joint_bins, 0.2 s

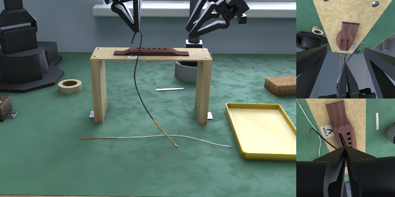R joints 50 2 94 19 77 -39, 265 -128 983, -15 30 -94, -98 4 18, 0. L joints 62 6 101 35 30 -44, 249 -19 978, 7 -75 -65, 99 11 -2, 50. Camera 949 -50 1141, -91 -7 -42, -8 100 1

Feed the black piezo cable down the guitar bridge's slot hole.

125 130 127 133 129 134 0 128 128 128 128 128 128 194
